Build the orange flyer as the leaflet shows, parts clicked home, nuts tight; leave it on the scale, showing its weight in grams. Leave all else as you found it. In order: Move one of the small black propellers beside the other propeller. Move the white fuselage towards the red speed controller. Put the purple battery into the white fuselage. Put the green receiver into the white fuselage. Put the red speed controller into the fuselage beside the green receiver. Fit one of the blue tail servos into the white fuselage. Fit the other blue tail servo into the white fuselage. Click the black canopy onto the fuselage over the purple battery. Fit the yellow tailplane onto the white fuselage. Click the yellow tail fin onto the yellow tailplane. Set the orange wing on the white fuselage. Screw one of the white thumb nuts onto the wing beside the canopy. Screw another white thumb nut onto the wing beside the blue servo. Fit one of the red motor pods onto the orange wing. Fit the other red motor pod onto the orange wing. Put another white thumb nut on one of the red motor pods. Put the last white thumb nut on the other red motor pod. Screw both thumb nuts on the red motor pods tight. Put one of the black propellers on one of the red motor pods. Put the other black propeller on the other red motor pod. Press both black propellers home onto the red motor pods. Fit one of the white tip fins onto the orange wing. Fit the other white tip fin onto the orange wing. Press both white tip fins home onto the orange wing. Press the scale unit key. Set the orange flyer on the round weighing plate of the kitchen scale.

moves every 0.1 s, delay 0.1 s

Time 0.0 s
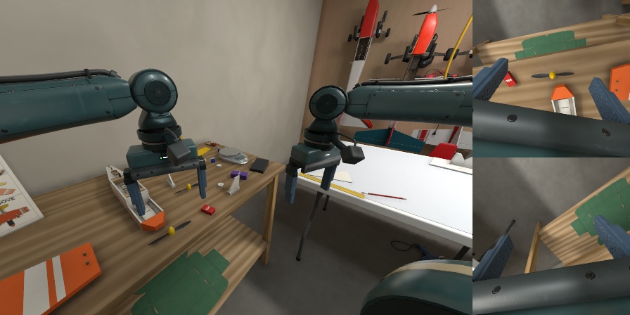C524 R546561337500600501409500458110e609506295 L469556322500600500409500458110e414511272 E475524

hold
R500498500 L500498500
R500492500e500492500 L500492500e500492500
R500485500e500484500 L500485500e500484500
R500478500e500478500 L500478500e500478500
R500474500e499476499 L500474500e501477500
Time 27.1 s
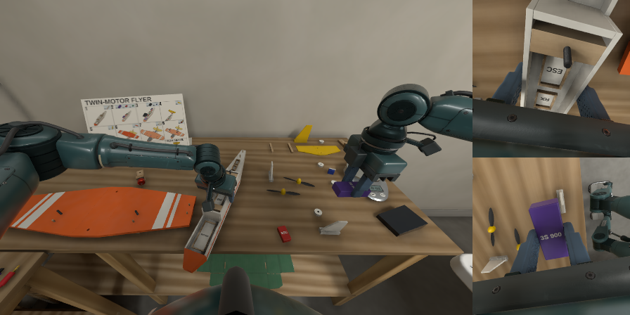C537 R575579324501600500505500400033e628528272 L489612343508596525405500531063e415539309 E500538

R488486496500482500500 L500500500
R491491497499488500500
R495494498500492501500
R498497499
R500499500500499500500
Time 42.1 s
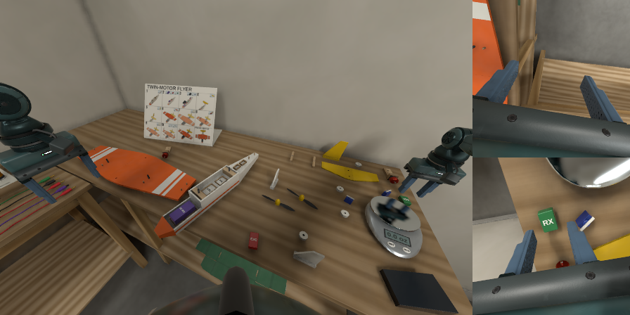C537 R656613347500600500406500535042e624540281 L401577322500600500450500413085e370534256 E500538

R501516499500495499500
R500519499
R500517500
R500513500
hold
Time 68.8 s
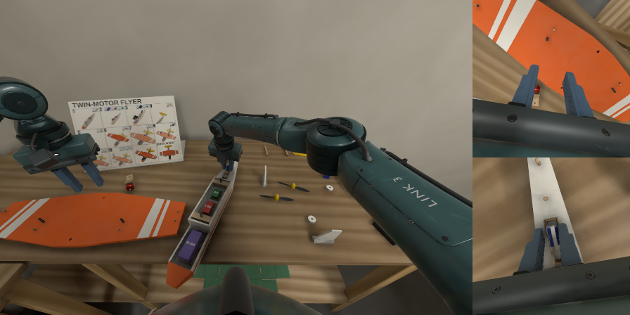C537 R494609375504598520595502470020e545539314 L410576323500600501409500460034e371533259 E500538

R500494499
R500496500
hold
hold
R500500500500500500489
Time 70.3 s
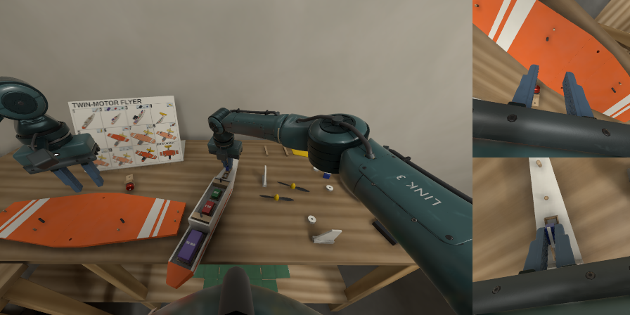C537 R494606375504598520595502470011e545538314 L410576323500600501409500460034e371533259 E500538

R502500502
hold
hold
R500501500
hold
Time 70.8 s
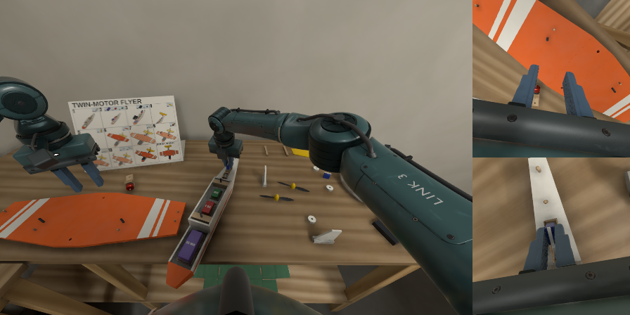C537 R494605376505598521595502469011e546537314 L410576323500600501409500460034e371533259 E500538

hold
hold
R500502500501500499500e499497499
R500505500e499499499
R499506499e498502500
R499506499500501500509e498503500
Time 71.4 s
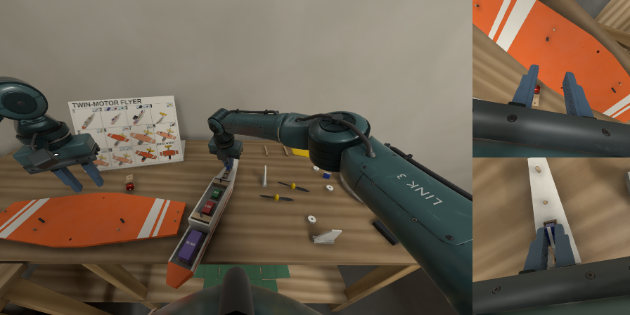C537 R494606376506597523595501469011e545537314 L410576323500600501409500460034e371533259 E500538

R500504500
hold
hold
hold
hold
R500490500
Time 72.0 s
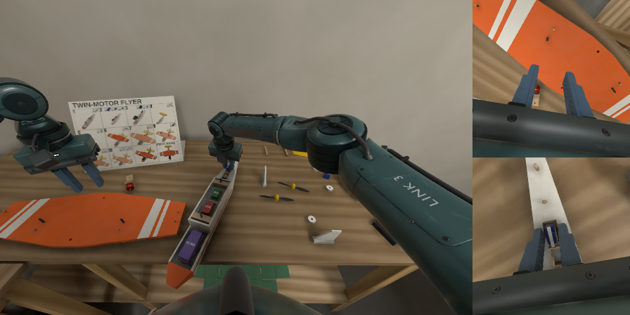C537 R494608376506597522595501468020e545538314 L410576323500600501409500460034e371533259 E500538

R502479500
R513471500500505500500
R526471499499511501510
R540480500498518502500e532482501
R549492501497523502500e536489499
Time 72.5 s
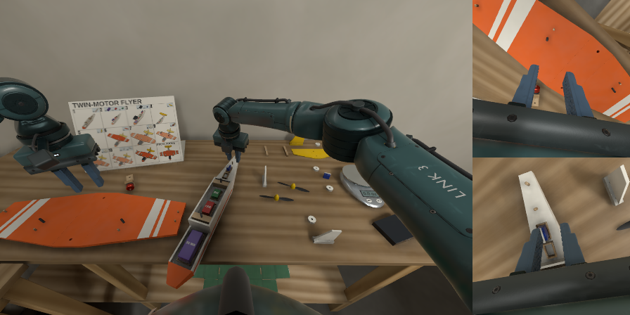C537 R501597376507597521591502459030e551532315 L410576323500600501409500460034e371533259 E500538

R554499501497525502500e538496499
R555500501497525503500e538497498
R555500500497525503500e535496497
R554500500497525502500
R553500500497524502500
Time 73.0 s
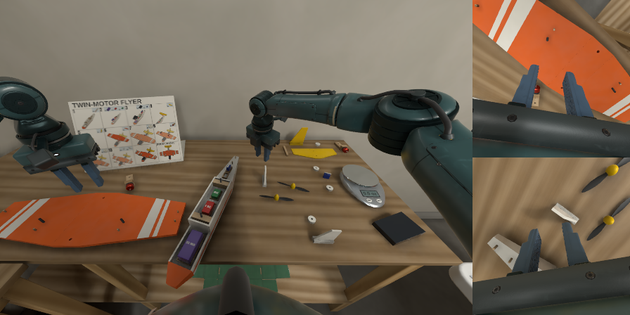C537 R529596377510599512564503423030e570528314 L410576323500600501409500460034e371533259 E500538

R553501501497524503500
R554501501498524503500
R553500501499525503500e528500491
R553499501499525503500e526498489
R553499502500524504500e525501490
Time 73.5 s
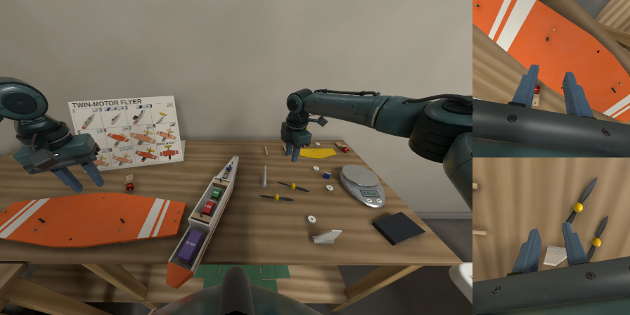C537 R558596377508600504524502403030e586529310 L410576323500600501409500460034e371533259 E500538

R553501502500524504500e523503490
R552501502500524504500
R551502502500525503500
R549506502500525503500
R542514502500521503500
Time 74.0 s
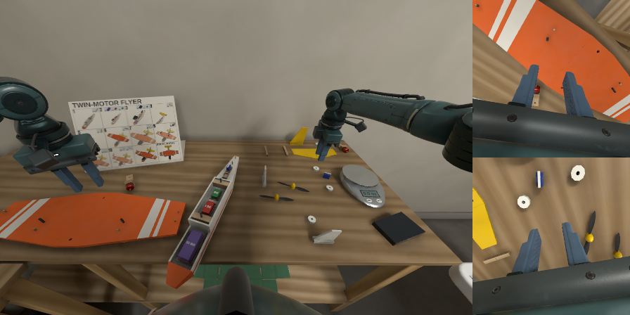C537 R585597378503600501480501402030e598530305 L410576323500600501409500460034e371533259 E500538

R532523502499516503500
R519528502500509501500
R510530501
R504524500
R502517500
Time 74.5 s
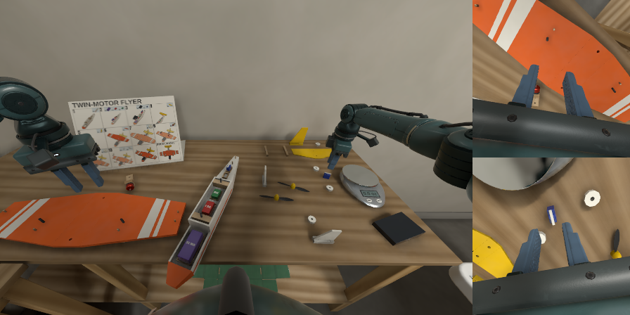C537 R598609378500600500461500408030e599539305 L410576323500600501409500460034e371533259 E500538

R500508501
hold
R499500500
hold
hold
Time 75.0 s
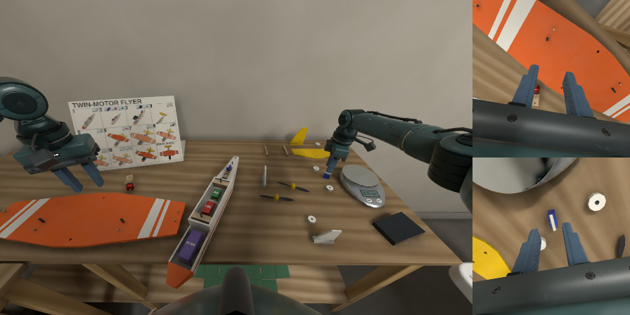C537 R598612379500600500461500408030e599541305 L410576323500600501409500460034e371533259 E500538

R501506499e500499500
R501513497499500501500
R501516497
R500516498
R500513499
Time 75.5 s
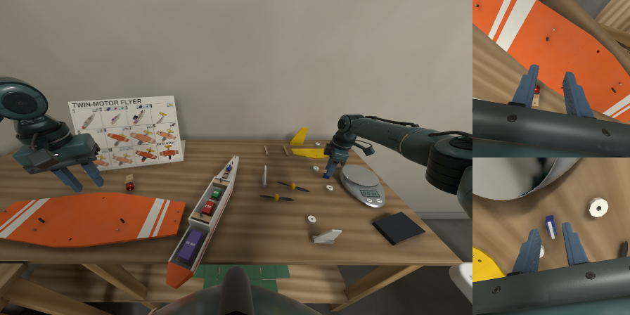C537 R598617378499600499461499408030e598543305 L410576323500600501409500460034e371533259 E500538

R500510500
R500506500
hold
R500500500
R500500500501500500479
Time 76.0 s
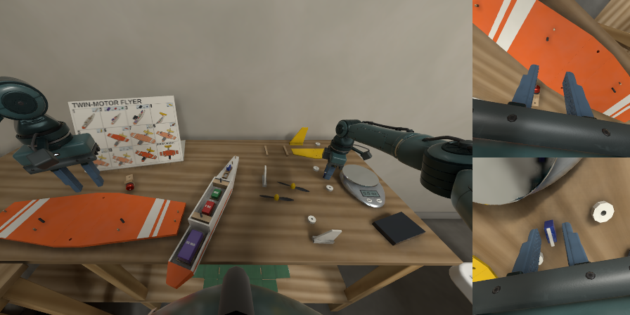C537 R598621377499600499461499408030e598545305 L410576323500600501409500460034e371533259 E500538

hold
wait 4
R500500500500500500497
hold
hold
R500489500
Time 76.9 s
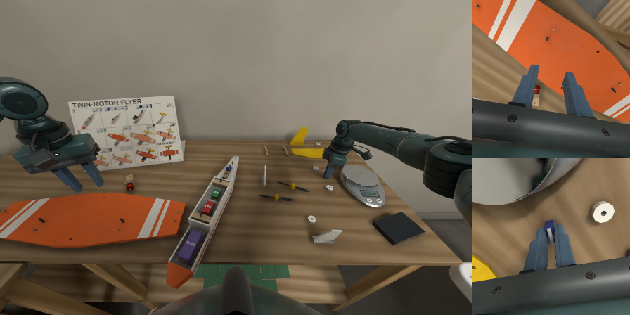C537 R598621377499600500461500408011e598545305 L410576323500600501409500460034e371533259 E500538

R500477500
R496463499
R488456497499498500500e506474495
R475458495499490500500e503473497
R461468493499481500500e500479498
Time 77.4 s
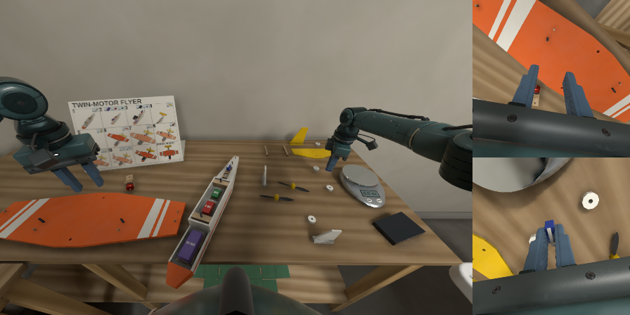C537 R596608377499600500462500408011e601537303 L410576323500600501409500460034e371533259 E500538

R451482492500475499500e496486502
R446492492500473500500e491491505
R445499491499473500500e487495507
R445501491499474500500e484498509
R444501491500475500500e481497510
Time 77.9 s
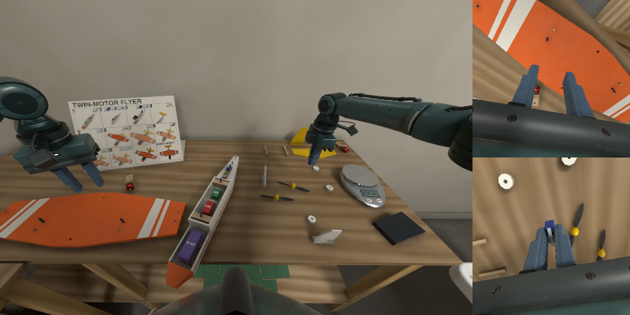C537 R571598373500600500503500400011e598530304 L410576323500600501409500460034e371533259 E500538

R444501491500475500500
R444500491500474500500
R444500491499474500500
R444500491499475500500e469500511
R444500491500475500500e466499511
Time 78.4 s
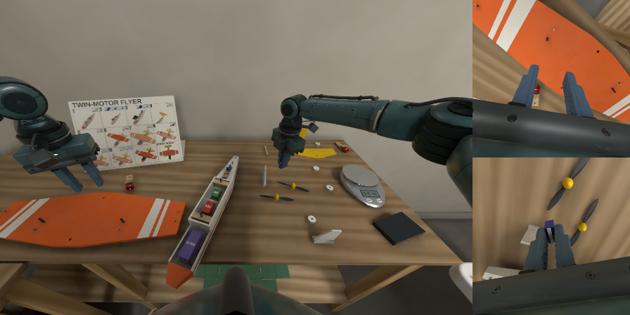C537 R542598369500600499548499412011e586530310 L410576323500600501409500460034e371533259 E500538

R444501491500474500500e464499509
R444501491500474501500
R444500492500475501500
R445500492500475500500
R449501492500477500500
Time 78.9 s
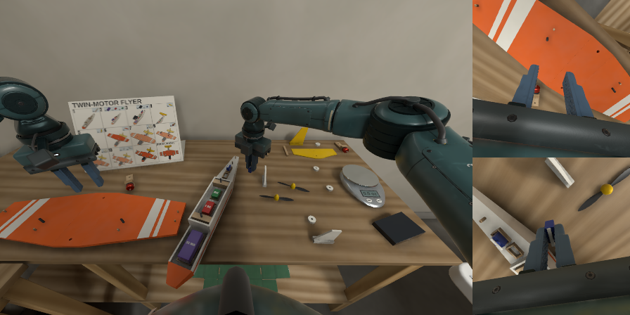C537 R512599364500600499582500443011e567531315 L410576323500600501409500460034e371533259 E500538

R456503493500480500500e461503500
R473507496500488500500e475504499
R488511499500495500500e488505499
R497509500e499506499
Re499502500
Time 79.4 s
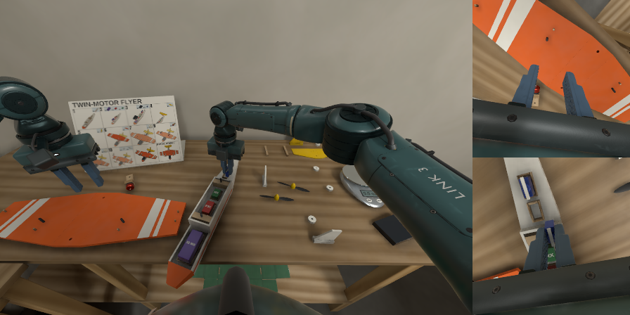C537 R494601361501600499595499468011e551534315 L410576323500600501409500460034e371533259 E500538

R500501500
hold
hold
hold
R497499508500499501500
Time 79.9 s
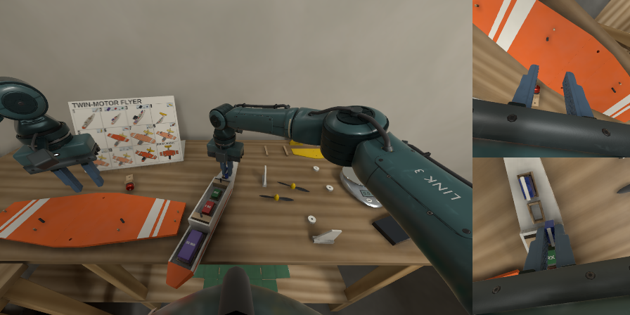C537 R494602361501600499595499468011e551534315 L410576323500600501409500460034e371533259 E500538

R494500516
R493503516500500501500
R495506511
R498507506
R499506502
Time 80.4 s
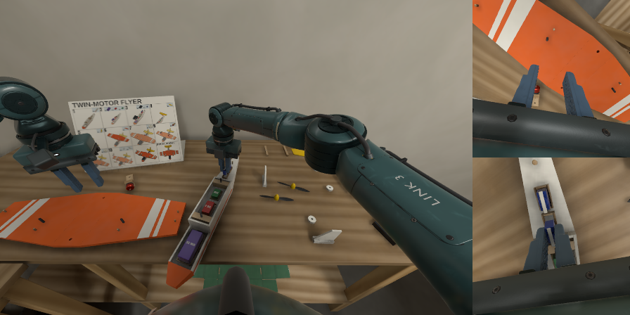C537 R491604367499600499595500469011e544538314 L410576323500600501409500460034e371533259 E500538

R500505500
R500506500
R500507500
R500508500500500500509
R500506500
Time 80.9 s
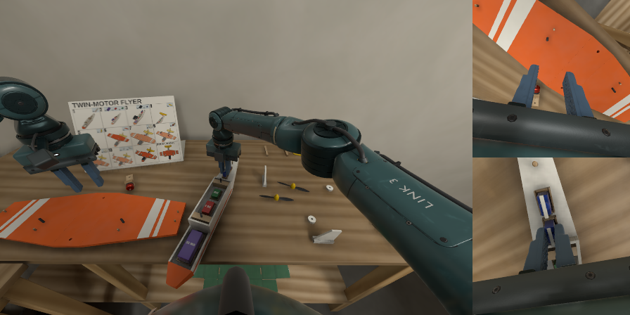C537 R491607367499600499595500469011e543540314 L410576323500600501409500460034e371533259 E500538

hold
hold
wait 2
R500489500
R505479498500500500540
R521479493500504500540
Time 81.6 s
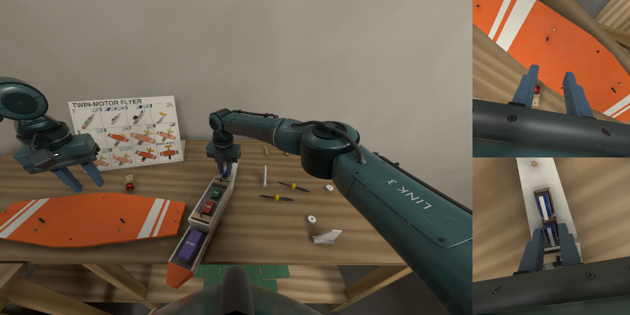C537 R491607367499600499595500469020e543540314 L410576323500600501409500460034e371533259 E500538

R540488487500508500540e556480504
R551495483500511500540e564483501
R554499481499512500540e562487496
R554501481499511500536e559490491
R554501481500511500500e556491487
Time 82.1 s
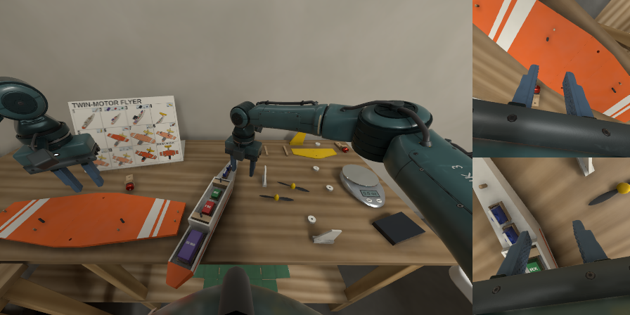C537 R510601361499600500590501456061e568532315 L410576323500600501409500460034e371533259 E500538

R554501481500511500500e554494483
R554501482499511500500e550495480
R554501482499511500500
R553501481499512500500
R553501481499511500500
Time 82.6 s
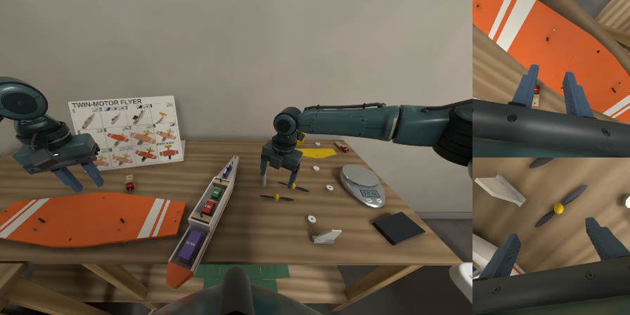C537 R538601351499600500580501439088e596528305 L410576323500600501409500460034e371533259 E500538

R553500481499511499500e540499469
R553500482500511499500e537499467
R553500482500511500500e535500464
R553501482499511500500
R553501481499511500500
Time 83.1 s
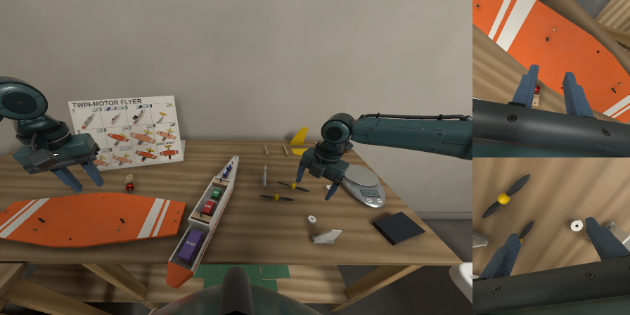C537 R566601342499600500566501424088e617528288 L410576323500600501409500460034e371533259 E500538

R552500482500511500500
R553500482500511500500
R552500482500511500500
R552501482500511499500
R552501482499511499500
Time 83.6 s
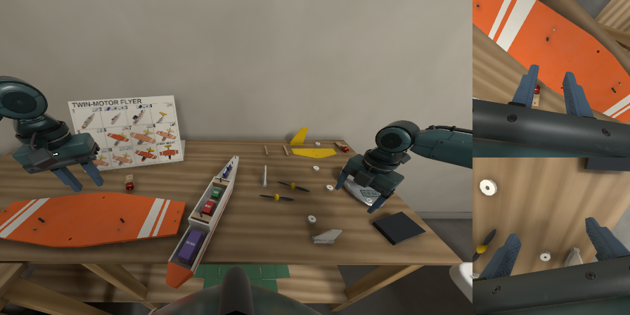C537 R594601332499600500549501413088e631533267 L410576323500600501409500460034e371532259 E500538

R553501483499511500500
R552501483500511500500
R549505483500511500500
R538514487500508500500
R525523492500505499500
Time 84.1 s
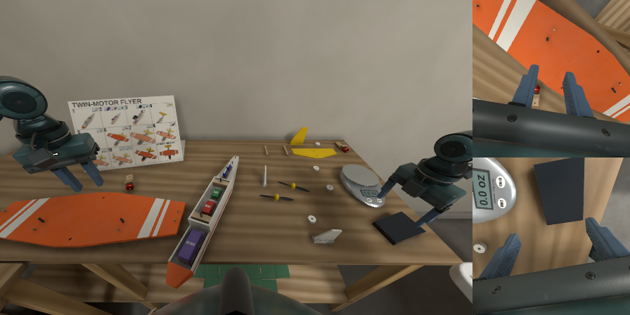C537 R622602323499600500530500405088e636539250 L410576323500600501409500460034e371532259 E500538

R512524496
R504519499
R500510500500500500500
hold
R500500500
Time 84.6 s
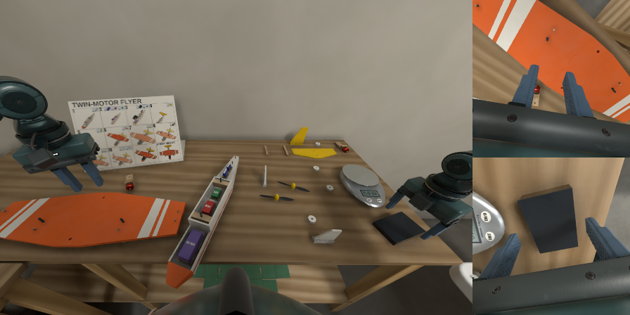C537 R629611320500600500526500403088e637540248 L410576323500600501409500460034e371532259 E500538

hold
R500501500
R499507500
R499513500
R499517500
R500517500
R500514500e500498505
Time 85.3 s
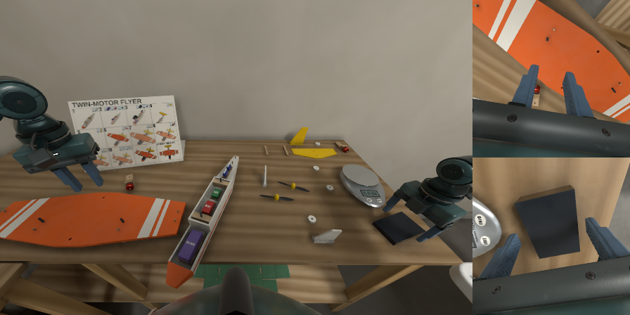C537 R628616320500600500526500404088e636540249 L410576323500600501409500460034e371532259 E500538

R500510500e500498504
R500505500e501499502
Re501500500
hold
R500500500500500500460
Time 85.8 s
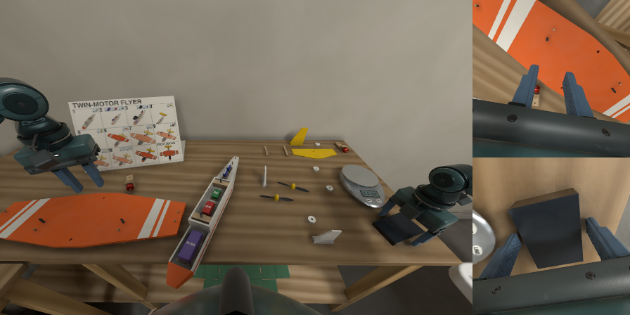C537 R628621320500600500526500404088e636540250 L410577323500600501409500460034e371533259 E500538

R500500500500500500460
R500500500500500500460
R500500500500500500460
R500500500500500500460
R500500500500500500490
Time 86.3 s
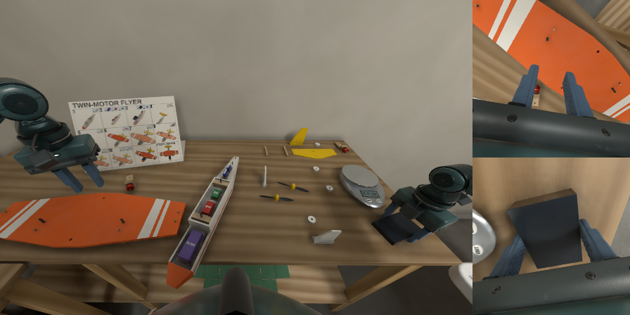C537 R628621320500600500526500403069e636540250 L410577323500600501409500460034e371533259 E500538

R500500500500500500490
R500500500500500500490
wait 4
R500490500
R499478500
R497465499
R494457498
R483456497500497500500
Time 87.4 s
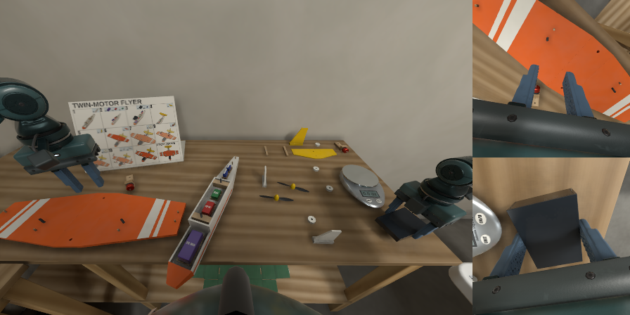C537 R628613320500600500526500403069e637540248 L410577323500600501409500460034e371533259 E500538

R470462496499493500500
R457478494499491500500
R449492493500490500500
R446500492500489500500
R446500494500488500500e497491520 Le501500500
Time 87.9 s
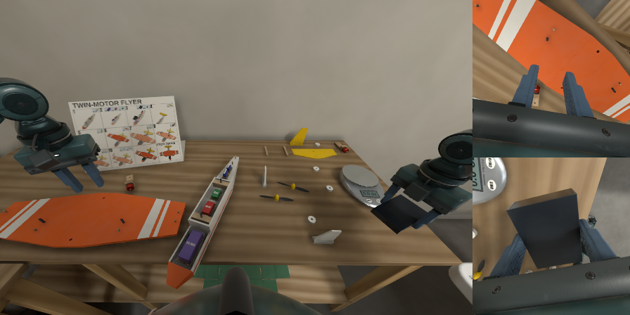C537 R611598318500600500537500407069e637539247 L410577323500600501409500460034e371533259 E500538

R446500497499489500500e494487528
R446500501500489500500
R446501504500489500500
R446500508500489501500
R446500508500489501500e478486546
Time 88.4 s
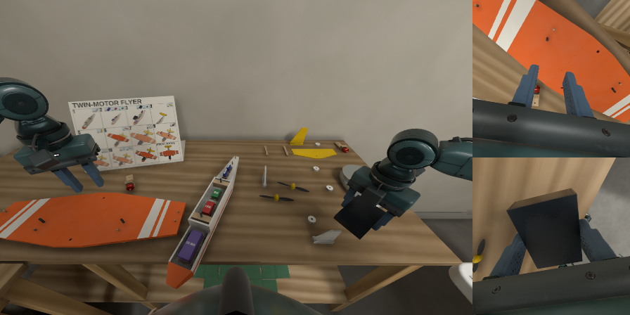C537 R582597317501600500555500417069e633533263 L410576323500600501409500460034e371533259 E500538

R446500507500490500500e474485546
R446500503500490500500e470486544
R446500499500490500500
R446500496500490500500
R446500492500490500500
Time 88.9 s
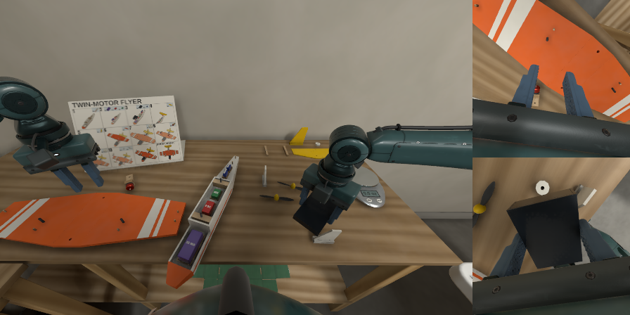C537 R556597319500600500569499427069e619526286 L410576323500600501409500460034e371533259 E500538

R447500488500490501500e460494533
R448500485500490501500e458494530
R449500482500490500500e458493527
R450500480500490500500
R450500479500489500500
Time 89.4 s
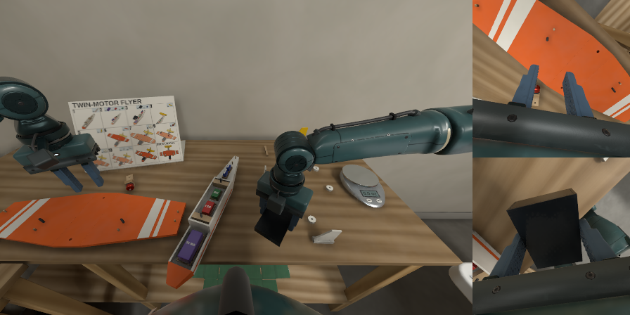C537 R525597312500600500582499443069e597523304 L410576323500600501409500460034e371533259 E500538

R450500480500489500500
R449501483500489500500e446498515
R448501487500489501500
R452501491500490501500
R460502494500492501500
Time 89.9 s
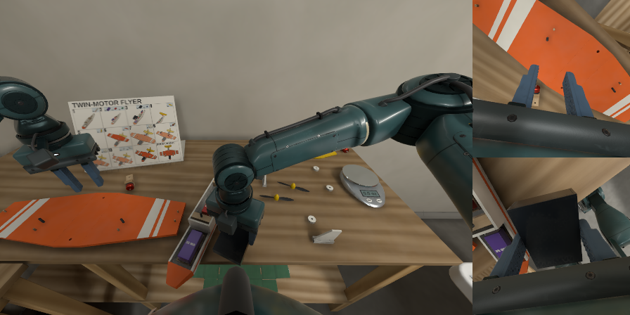C537 R498597303501600500592499460069e570522313 L410576323500600501409500460034e371533259 E500538

R475507498501495500500
R489512499
R498510500500499501500
hold
hold
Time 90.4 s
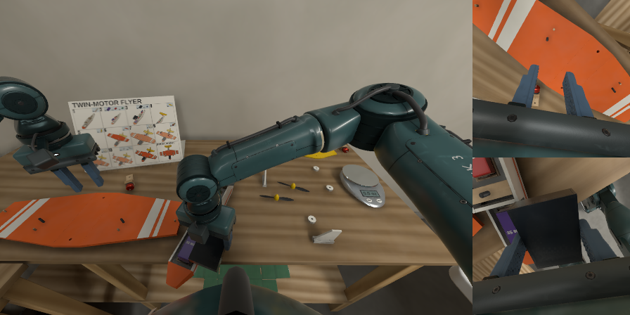C537 R487601301500600500595500468069e558526314 L410576323500600501409500460034e371533259 E500538

hold
R490501502
R479502505500500499500
R471503506
R468504507e470504497
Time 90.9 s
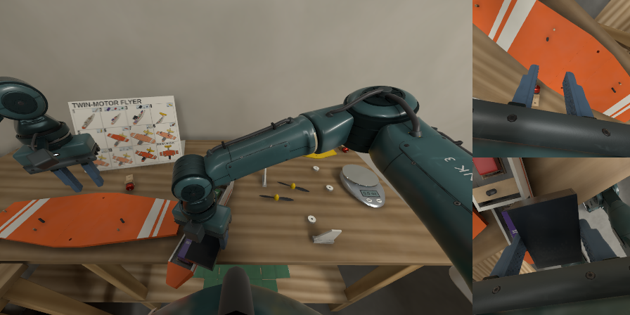C537 R483601302500600500595500468069e554527314 L410576323500600501409500460034e371533259 E500538

R471506506e472504496
R477508505
R486513503
R495516502
R500516502
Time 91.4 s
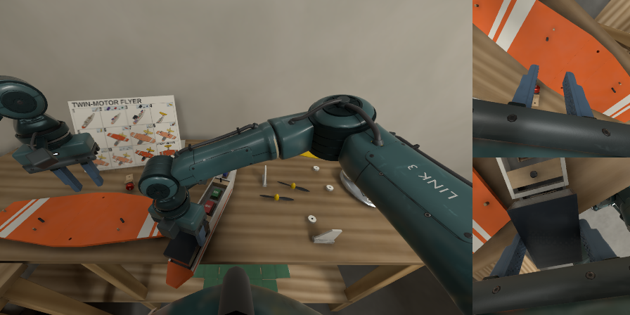C537 R470605304501600500595499468069e542530313 L410576323500600501409500460034e371533259 E500538

R501513502
R501511502
R500509501
R500508501
R500507500
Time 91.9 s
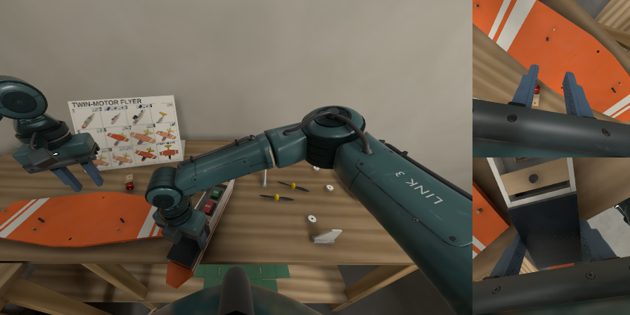C537 R470612305501600500595499468069e541534313 L410576323500600501409500460034e371533259 E500538

hold
hold
R501507500500500499500
R501508500
R501509500
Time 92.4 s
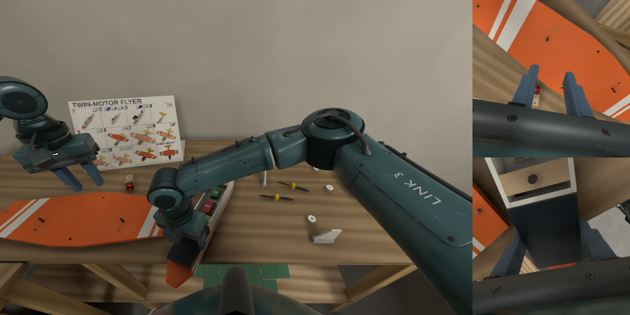C537 R470612305499600499595500468069e541535313 L410576323500600501409500460034e371533260 E500538

hold
hold
R501511501
R501512501
R501513500
R501513500
R501514500
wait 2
R501510500
